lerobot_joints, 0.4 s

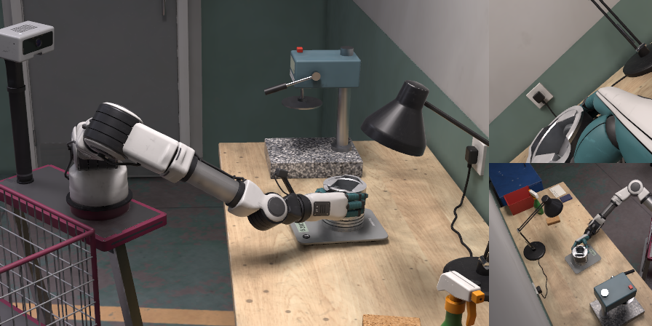R joints 127 63 60 102 68 32 -61, 522 -701 98, 92 34 -21, 36 -93 3, 85, tips 16 0 126, 18 106 122, 5 94 126, -13 99 122. Camera -971 -1700 894, 70 61 -37, 66 -75 1
{"j1.pos": 127.4, "j2.pos": 63.0, "j3.pos": 59.5, "j4.pos": 102.3, "j5.pos": 68.0, "j6.pos": 32.2, "j7.pos": -60.9, "grip.pos": 88, "thumb_x.pos": 16.0, "thumb_y.pos": 0.2, "thumb_z.pos": 126.1, "index_x.pos": 18.0, "index_y.pos": 106.4, "index_z.pos": 122.3, "middle_x.pos": 5.1, "middle_y.pos": 93.6, "middle_z.pos": 126.1, "ring_x.pos": -13.1, "ring_y.pos": 99.4, "ring_z.pos": 122.4}

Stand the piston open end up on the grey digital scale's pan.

{"j1.pos": 127.5, "j2.pos": 62.7, "j3.pos": 59.4, "j4.pos": 102.2, "j5.pos": 67.8, "j6.pos": 32.5, "j7.pos": -60.5, "grip.pos": 73, "thumb_x.pos": 15.7, "thumb_y.pos": 28.8, "thumb_z.pos": 127.1, "index_x.pos": 19.3, "index_y.pos": 96.4, "index_z.pos": 125.4, "middle_x.pos": 7.1, "middle_y.pos": 84.4, "middle_z.pos": 126.1, "ring_x.pos": -15.2, "ring_y.pos": 92.9, "ring_z.pos": 123.1}
